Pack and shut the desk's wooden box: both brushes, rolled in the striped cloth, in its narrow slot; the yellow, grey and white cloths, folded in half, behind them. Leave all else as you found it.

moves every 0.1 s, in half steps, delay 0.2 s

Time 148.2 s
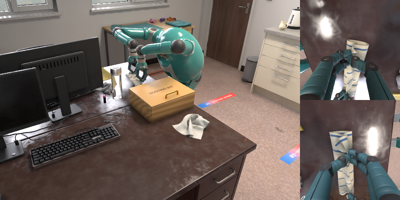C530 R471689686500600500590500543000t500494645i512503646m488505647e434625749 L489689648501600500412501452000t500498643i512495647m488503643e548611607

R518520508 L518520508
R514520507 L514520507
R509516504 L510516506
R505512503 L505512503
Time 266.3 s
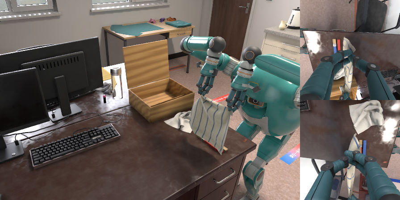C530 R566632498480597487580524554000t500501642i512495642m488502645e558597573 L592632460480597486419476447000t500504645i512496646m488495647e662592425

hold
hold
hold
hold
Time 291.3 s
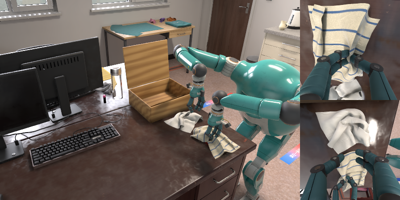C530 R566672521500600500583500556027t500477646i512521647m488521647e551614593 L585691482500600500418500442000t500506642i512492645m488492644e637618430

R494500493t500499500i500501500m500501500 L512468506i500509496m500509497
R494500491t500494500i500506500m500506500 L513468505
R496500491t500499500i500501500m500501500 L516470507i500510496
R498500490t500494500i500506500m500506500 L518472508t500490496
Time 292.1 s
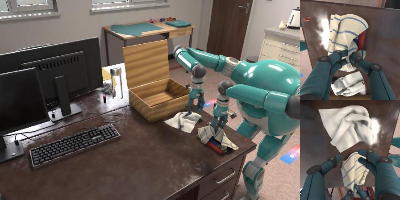C530 R565672518500600500583500556041t500470646i512528647m488528646e550615590 L591678485500600500418500442000t500505643i512492645m488492645e640611430

R497502488t500499500i500501500m500501500 L530480514
R497502486t500494500i500506500m500506500 L529484512500502498500i500512495e510480500
R499502486t500499500i500501500m500501500 L529486512m500511495
R500502484t500494500i500506500m500506500 L530490514
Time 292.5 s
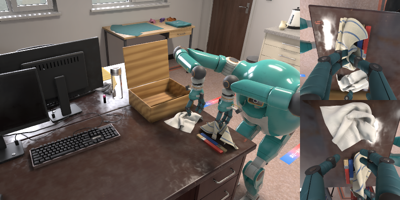C530 R564672515500600500583500556049t500467646i512532647m488532646e550615588 L597673488500600500418500443000t500505643i512492646m488492646e643608429

R502504483t500499500i500501500m500501500 L532492513
R504504481t500494500i500506500m500506500 L532492513
R503506479t500499500i500501500m500501500 L534492513
R503506479t500495500i500506500m500506500 L531494511
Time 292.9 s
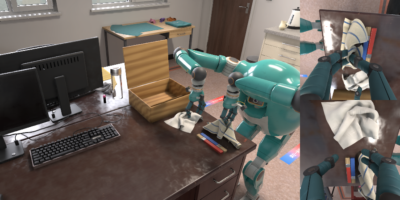C530 R564673511500600500583500556057t500462646i512536647m488536646e550616584 L604671491500600500417500444000t500505643i512492646m488492646e644604429

R504506481t500499500i500501500m500501500 L529496510
R501504485t500496500i500505500m500505500 L523498509
R502502489m500503500 L516500507
R501502494 L509500504
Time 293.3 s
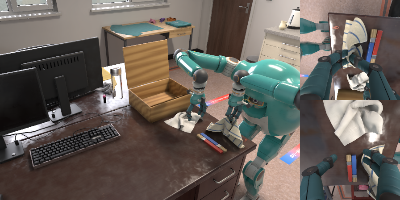C530 R565674507500600500583500556064t500459646i512540647m488540647e550616579 L611669493500600500417500444000t500505643i512492646m488492646e646603428

hold
R500500500
hold
hold
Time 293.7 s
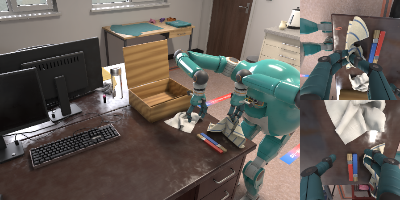C530 R565675505500600500583500556069t500457646i512543647m488542647e550617578 L613669494500600500417500444000t500505643i512492646m488492646e646602428

hold
hold
hold
hold
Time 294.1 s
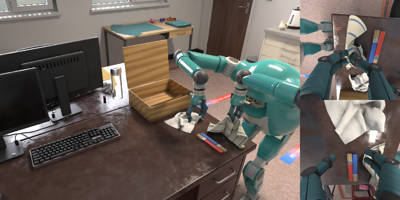C530 R565675505500600500583500556069t500456646i512543647m488543647e550617578 L613669494500600500417500444000t500505643i512492646m488492646e646602428

hold
hold
hold
hold
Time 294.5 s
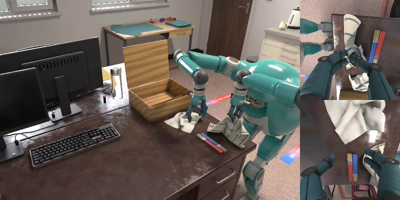C530 R565675505500600500583500556069t500456646i512543647m488543647e550617578 L613669494500600500417500444000t500505643i512492646m488492646e646602428

R503502495
R508504490i500499500
R511506483
R514508478t500501500m500499500
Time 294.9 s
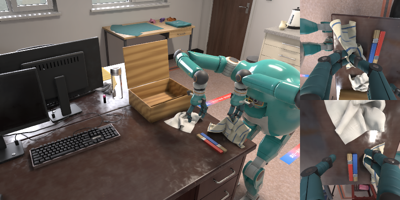C530 R565675505500600500583500556069t500456646i512543647m488543647e550617577 L613669494500600500417500444000t500505643i512492646m488492646e646602428

R519512475t500505500i500497500m500496500e505498468
R522514472t500502500i500498500m500498500
R522514470t500506500i500495500m500495500
R522516470t500501500i500499500m500499500
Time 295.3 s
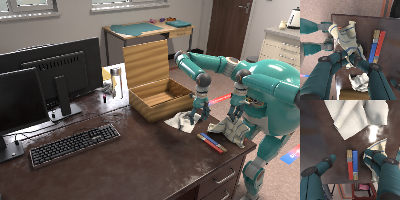C530 R568677501500600500583500556067t500458646i512542647m488542647e550617572 L613669494500600500417500444000t500505643i512492646m488492646e646602428

R522518470t500499500
R522518470t500499500i500500499
R522518472
R522520472
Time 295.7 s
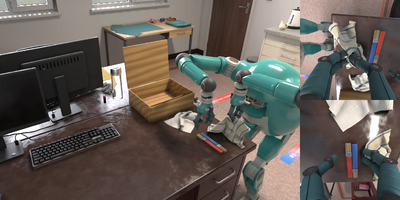C530 R573680494500600500583500556061t500461646i512539647m488539647e552619565 L613669494500600500417500444000t500505643i512492646m488492646e646602428

R522520472
R524520470t500501500i500499501m500499500
R526522471e512506464
R525524474
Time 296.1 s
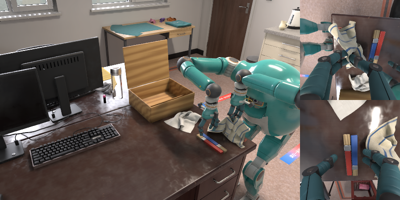C530 R578684488500600500583499556062t500460646i512539646m488539647e553622557 L613669494500600500417500444000t500505643i512492646m488492646e646602428

R518524480
R510528490
R503528495
R502528498
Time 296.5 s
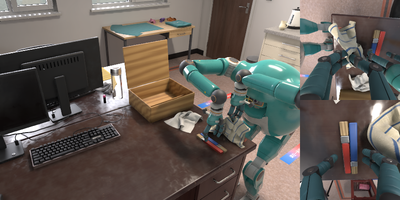C530 R583689482500600500583499556061t500461646i512538647m488538647e556624550 L613669494500600500417500444000t500505643i512492646m488492646e646602428

R500522500
R500516500
R500508500
hold
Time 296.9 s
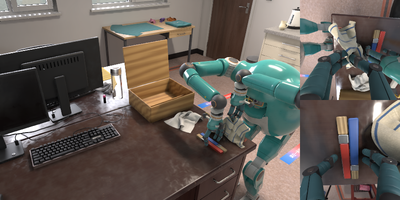C530 R584695481500600500583499556060t500461646i512538647m488538647e556627549 L613669494500600500417500444000t500505643i512492646m488492646e646602428

hold
hold
R500504500
R500506500
R500506500
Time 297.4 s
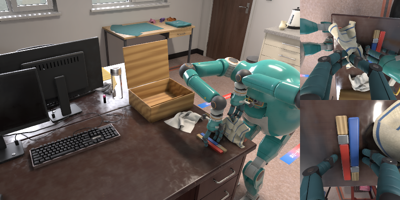C530 R584696481500600500583500556060t500461646i512538647m488538647e556628549 L613669494500600500417500444000t500505643i512492646m488492646e646602428

R500506500
R500500500
Ri500501500
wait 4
Rt500507500i500493500m500493500
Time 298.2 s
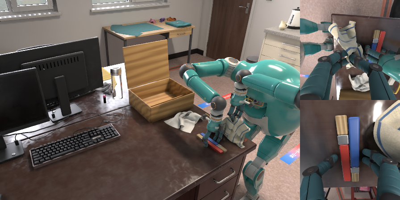C530 R584697481500600500583500556061t500461646i512539647m488538647e556628549 L613669494500600500417500444000t500505643i512492646m488492646e646603428

Rt500512500i500488500m500488500
Rt500512500i500488500m500488500
Ri500488500m500489500
Rt500504498i500498499m500498499
Rt500510497i500496498m500495498
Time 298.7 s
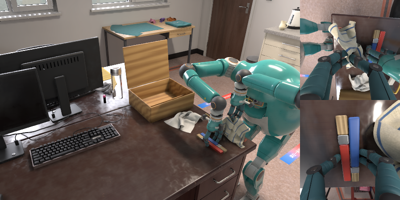C530 R584697481500600500583500556044t500469646i512530647m488530647e556628549 L613669494500600500417500444000t500505643i512492646m488492646e646602428

Rt500515495i500493497m500492497
Ri500492498m500491498
Ri500489498m500489498
Rt500513497
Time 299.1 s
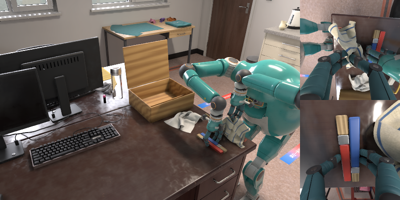C530 R583697481500600500583500556043t500471645i512530646m488530646e556628549 L613669494500600500417500444000t500505643i512492646m488492646e646602428

hold
hold
Ri500490498
hold
R500496500
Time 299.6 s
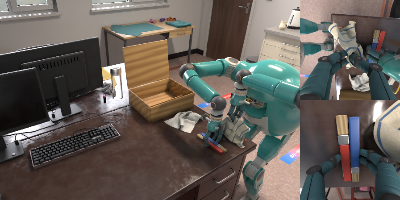C530 R584697481500600500583500556042t500471645i512530646m488530646e556628549 L613669494500600500417500444000t500505643i512492646m488492646e646602428

R500488500
R498480500
R498470498
R494464501500502500500
R489460507
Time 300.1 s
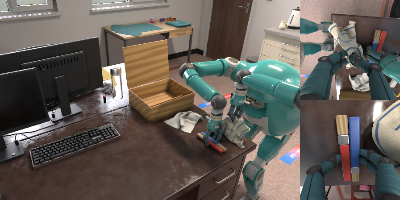C530 R583695481500600500583500556042t500471645i512530646m488530647e556627549 L613669494500600500417500444000t500505643i512492646m488492646e646602428

R483460516
R477460526
R471464535
R468466540e488474548
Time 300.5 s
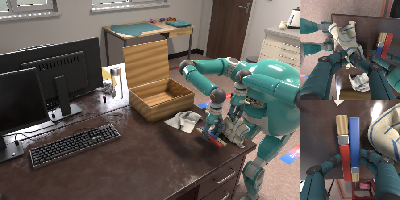C530 R581686483500600500583500555042t500471645i512530646m488530647e555623552 L613669494500600500417500444000t500505643i512492646m488492646e646602428

R467472542e489478550
R469478542
R470482540
R472484539
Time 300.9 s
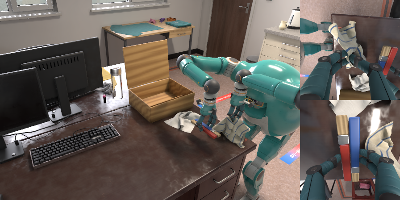C530 R574679492500600500583500555042t500471645i512530646m488530647e552619562 L613669494500600500417500444000t500505643i512492646m488492646e646603428

R472486541
R470488542
R471490544
R471492544
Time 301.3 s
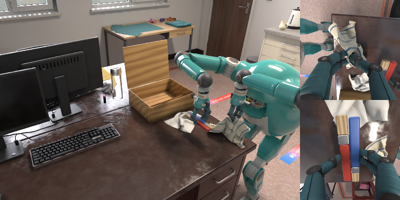C530 R568675501500600500583500555042t500471645i512530646m488530647e550618572 L613669494500600500417500444000t500505643i512492646m488492646e647603428

R471494544e500490547
R476494538
R480496531
R485500524
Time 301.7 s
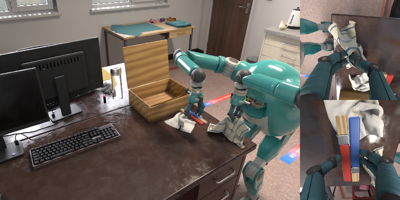C530 R562674510500600500583500555042t500471645i512530646m488530647e550617583 L613669494500600500417500444000t500505643i512492646m488492646e647603428

R491500514
Rm500489497
hold
hold
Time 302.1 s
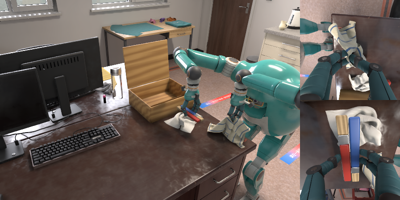C530 R558673516500600500583500555042t500471645i512530646m488530647e550617589 L613669494500600500417500444000t500505643i512492646m488492646e646602428

hold
hold
L493500497
L486500493
L479502488
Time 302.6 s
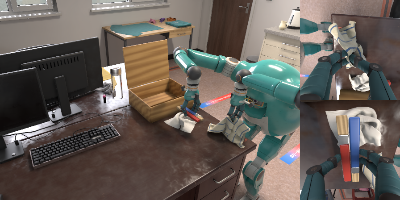C530 R558673516500600500583500555042t500471645i512530646m488530646e550617589 L613669494500600500417500444000t500505643i512492646m488492646e646602428

L472504486
L465506483
L461508480
L460510478
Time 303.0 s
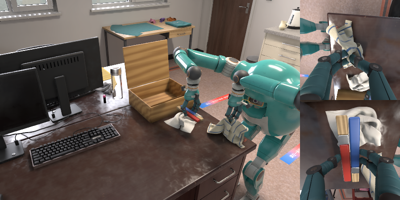C530 R558673516500600500583500555042t500471645i512530646m488530646e550617589 L608670492501600500417500444000t500505643i512492646m488492646e646604428

L461512480
L461514480
L463514480
L465516481
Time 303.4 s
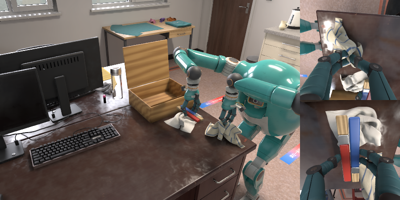C530 R558673516500600500583500555042t500471645i512530646m488530646e550617589 L600672488501600500417501444000t500505643i512492646m488492646e644607428

L465518481
L465522481
L465526481
L467528481
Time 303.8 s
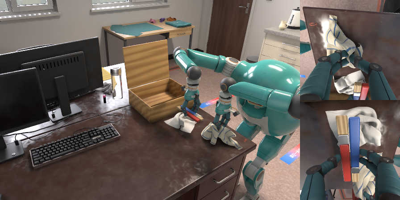C530 R558673516500600500583500555042t500471645i512530646m488530646e550617589 L592675483501600500417501444000t500505643i512492646m488492646e642611429

L467528483
L467530483e486512509
L467530481
L469528482
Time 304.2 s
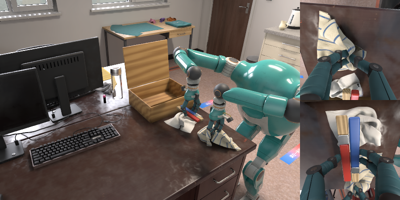C530 R558673516500600500583500555042t500471645i512530646m488530646e550617589 L584681479501600500417501444000t500505643i512492646m488492646e639615429

L471530482
L471532482
Rt500513497 L469530482
L467526481
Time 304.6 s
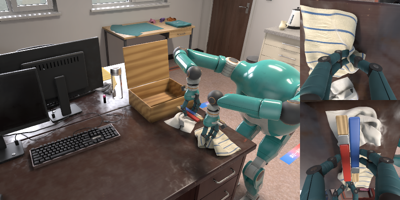C530 R558673516500600500583500555042t500471645i512530646m488530646e550617589 L577688475501600500417501444000t500505643i512492646m488492646e636619431

L467522481
L471516482
L474512483
L480508486
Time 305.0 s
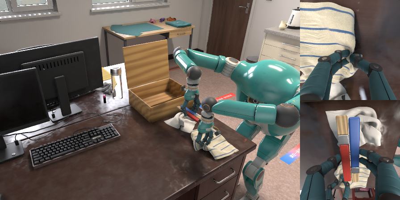C530 R558673516500600500583500555042t500470645i512530646m488530646e550617589 L570694471501600500417501444000t500505643i512492646m488492646e633623433

L487506489
L492502494
hold
hold
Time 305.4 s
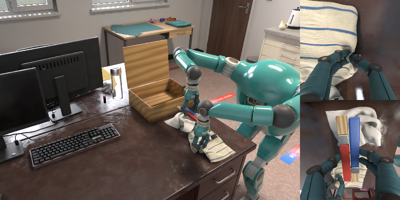C530 R558673516500600500583500555042t500470645i512530646m488530646e550617589 L566696468501600500417501444000t500505643i512492646m488492646e631625435

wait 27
Lt500490495i500511495m500510496
Lt500499498i500502497m500501498
Lt500513502i500489500m500489500
Lt500521503i500482501m500482501
Lt500521503i500483502m500482502
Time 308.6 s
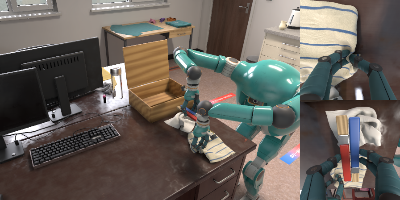C530 R558673516500600500583500555042t500470645i512530646m488530646e550617589 L565696468500600500417500444000t500505643i512492646m488492646e631626435

Lt500512501m500489501
hold
Lm500499500
hold
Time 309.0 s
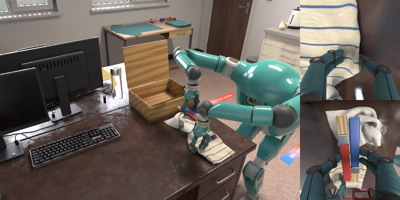C530 R558673516500600500583500555042t500470645i512530646m488530646e550617589 L565696468500600500417500444034t500526646i512475647m488475647e631626435

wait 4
R491500498 L500498500
R480500494 L500496500
R467504489 L500490500
R456506485 L500486500
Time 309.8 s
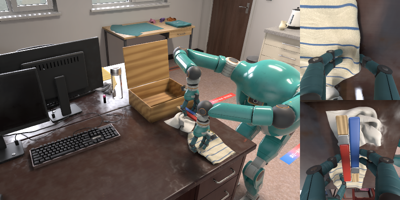C530 R558673515500600500583500555042t500470645i512530646m488530646e550617589 L565696468500600500417500444036t500527645i512474647m488474647e631625435

R449508483 L500482500
R444508480 L500480500
R447510481 L500478500
R451512482e500502482 L502476500
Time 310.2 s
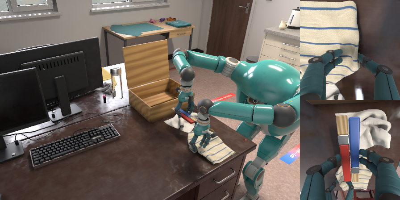C530 R548674512501600500583500555042t500470645i512530646m488529646e549619586 L565693468500600500417500444036t500527645i512474647m488474647e631624435

R458514485 L502472498
R464514486 L502472498
R471516488 L502472498
R475516489 L504470499
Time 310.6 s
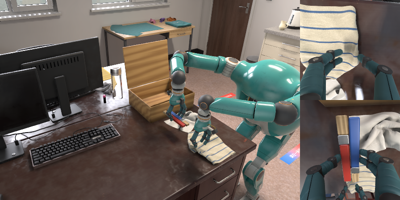C530 R538677508501600500583499555042t500470645i512530646m488529646e549620581 L566688468500600500417500444036t500527645i512474647m488474647e632621435

R479518490 L510466498
R482518492 L516464496
R484520491 L523464493
R484524491 L529462491
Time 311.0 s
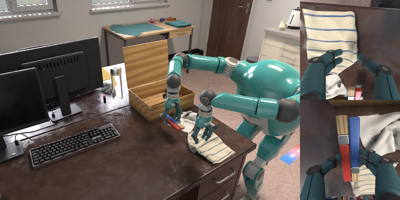C530 R532681506501600500583499555042t500470645i512530646m488529646e549623578 L567681467500600500417500444036t500527645i512474647m488474647e633618434

R486526493 L533458492
R488526494 L537456492
R488528494 L541456489
R491530496 L542456488
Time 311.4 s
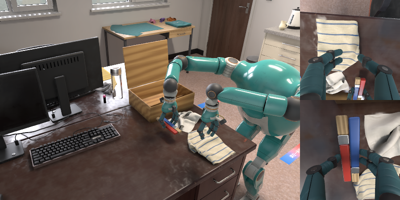C530 R528686504501600500583500555042t500470645i512530646m488529646e549626575 L573672465500600500417500444036t500527645i512474647m488474647e639613430

R495526497 L541458491
R498522498 L537462492
R498518500 L527474494e524482490
R498512500 L518482496e516484496
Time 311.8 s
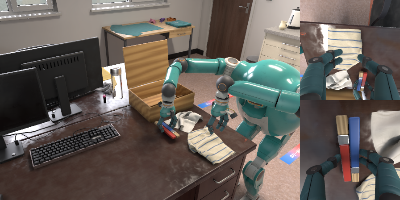C530 R526692503500600500583500555042t500470645i512530646m488529646e548629574 L582663463500600500417500444036t500527645i512474647m488474647e646608426

R498506500 L510490498
R500502500
hold
hold
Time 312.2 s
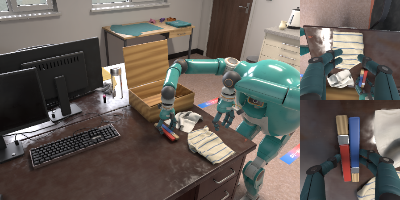C530 R526695503500600500583500555042t500470645i512530646m488529646e548631573 L586658462500600500417500444036t500527645i512474647m488474647e650605424

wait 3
R500500500
R500502500
R500506500
R500506500
R500506500
